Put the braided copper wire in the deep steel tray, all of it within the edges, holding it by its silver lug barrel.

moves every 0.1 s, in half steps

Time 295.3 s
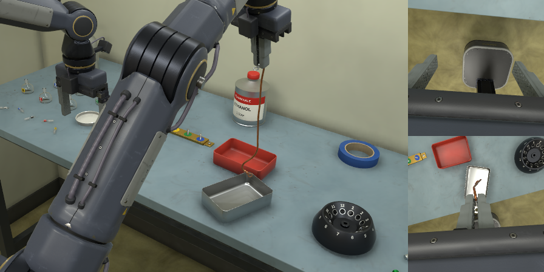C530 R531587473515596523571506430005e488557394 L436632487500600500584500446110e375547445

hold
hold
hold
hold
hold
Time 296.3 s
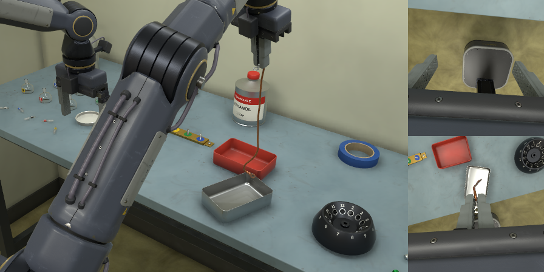C530 R531587473515596523571506430005e488557394 L436632487500600500584500446110e375547445

hold
hold
hold
hold
hold
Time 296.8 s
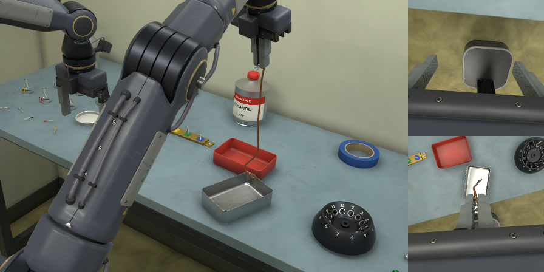C530 R531587473515596523571506430005e488557394 L436632487500600500584500446110e375547445

hold
hold
hold
hold
hold
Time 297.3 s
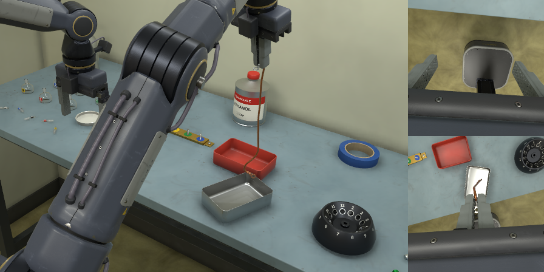C530 R531587473515596523571506430005e488557394 L436632487500600500584500446110e375547445

hold
hold
hold
hold
hold
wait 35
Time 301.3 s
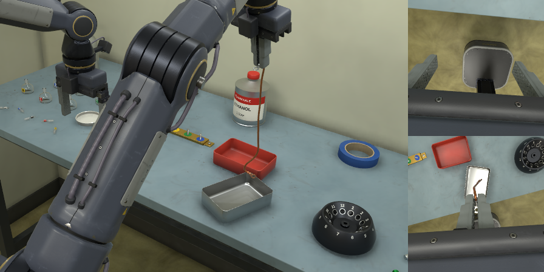C530 R531587473515596523571506430005e488557394 L436632487500600500584500446110e375547445

hold
hold
R498522496498500501500
R498546496497500503500
R498566496495500504500
R496570495495500504500
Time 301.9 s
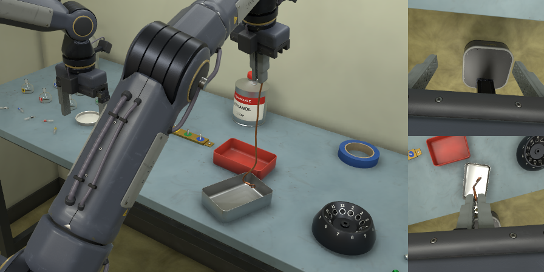C530 R531595473514597521571505430005e488557392 L436632487500600500584500446110e375547445

R484570483493500505500
R470560469493500505500
R457552466493500505500
R450552469493498505500
R448556479493500505500
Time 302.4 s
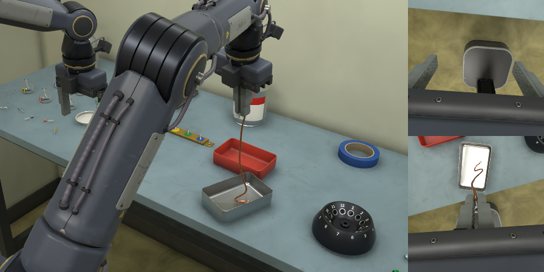C530 R522613466509598515571504430005e487552385 L436632487500600500584500446110e375547445

R449558491493500505500
R457560505492500506500
R468564518492500506500
R487564530493500505500
R503562538493500505500
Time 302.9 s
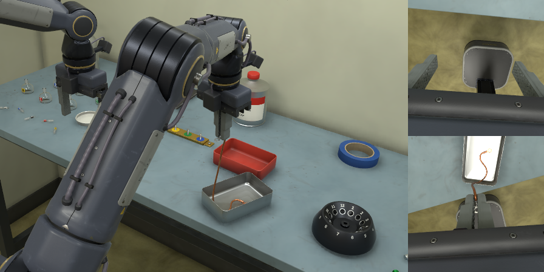C530 R514630471504600508571503429005e487555391 L436632487500600500584500446110e375547445

R520556542493500505500
R531552541494500502500
R539550536494500502500
R544550531494500502500
R550550525496500502500
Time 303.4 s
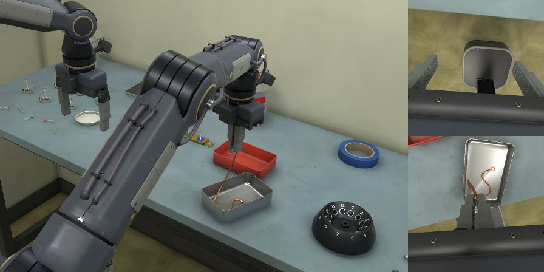C530 R524644481501600502571501429005e492572407 L436632487500600500584500446110e375547445

R551554517498500501500
R548556506498500501500
R542558495
R530564483
R514566472500500500500
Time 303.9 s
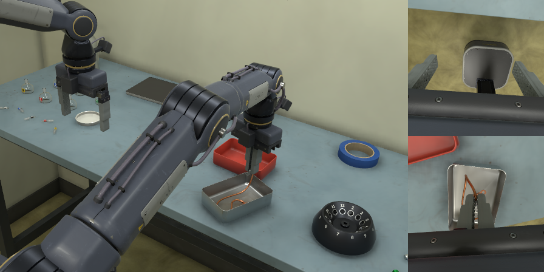C530 R534660481500600500571500429005e498586412 L436632487500600500584500446110e375547445

R493564464
R474560463
R464554466
R458550468
R466538475e501490493
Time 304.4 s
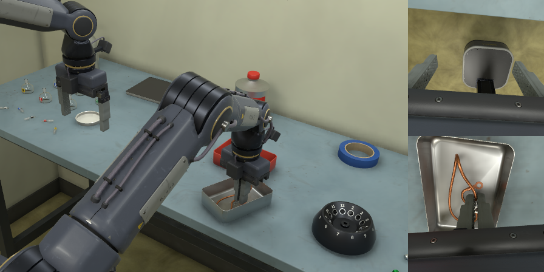C530 R528674473500600500571500429005e498581409 L436632487500600500584500446110e375547445

R474524485
R487510490
R494502496
hold
hold
R497502499500500500511
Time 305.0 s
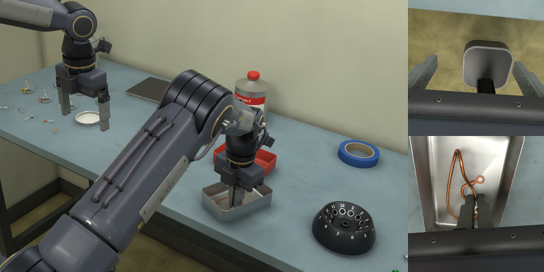C530 R525677471500600500571500429005e499579408 L436632487500600500584500446110e375547445

hold
hold
hold
hold
R499488498
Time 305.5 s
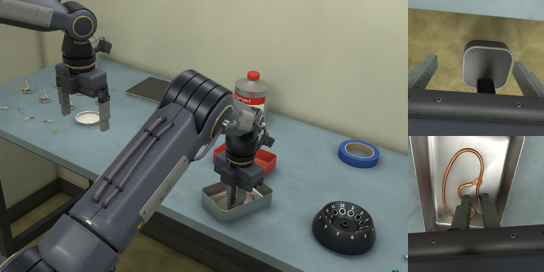C530 R525677471500600500571500429016e499579408 L436632487500600500584500446110e375547445

R499470498500500500507
R497442499
R496418495500500500533
R490408482
R481412467500500500523
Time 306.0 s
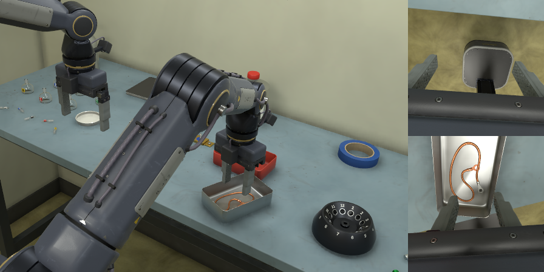C530 R524660469500600501571500429058e496571403 L436632487500600500584500446110e375547445

R471422452
R464434441
R465448443
R475462456
R485476474
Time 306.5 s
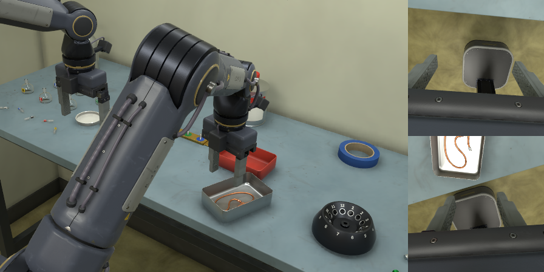C530 R516646457500600501571500429060e491556389 L436632487500600500584500446110e375547445

hold
R498498496
hold
hold
hold
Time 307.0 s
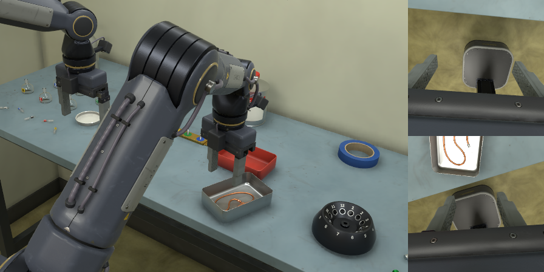C530 R516645456500600500571500429060e491555388 L436632487500600500584500446110e375547445

hold
hold
hold
hold
hold
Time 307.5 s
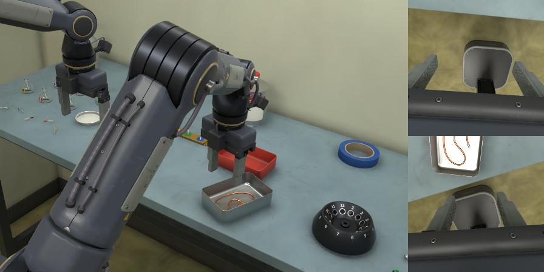C530 R516645456500600500571500429060e491555388 L436632487500600500584500446110e375547445

done
